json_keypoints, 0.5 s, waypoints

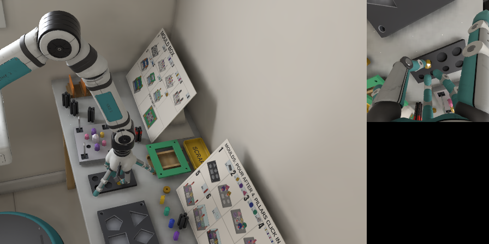R 507 -90 52, 0 0 -100, -20 98 0, 25, tips 0 -21 147, 112 -36 130, 12 16 146, -12 16 146, -112 -37 129. Base. Camera 204 -952 1335, 36 60 -72, 92 -36 15
{"arm": {"points": [507.2, -90.3, 171.6, 511.2, -112.2, 51.6, 502.2, -68.3, 51.6], "thumb": [0.0, -20.7, 146.8], "index": [111.6, -36.2, 130.4], "middle": [11.8, 16.2, 146.2], "ring": [-12.4, 16.3, 146.2], "little": [-112.5, -36.5, 129.2]}, "base": [0.0, 0.0, 0.000]}

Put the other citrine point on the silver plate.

{"arm": {"points": [507.3, -90.8, 151.8, 511.6, -112.7, 31.8, 502.6, -68.9, 31.8], "thumb": [0.0, -20.5, 146.4], "index": [113.7, -36.9, 128.3], "middle": [11.4, 16.6, 145.5], "ring": [-12.4, 16.2, 146.3], "little": [-112.2, -36.5, 129.2]}, "base": [-0.2, -0.2, 0.000]}
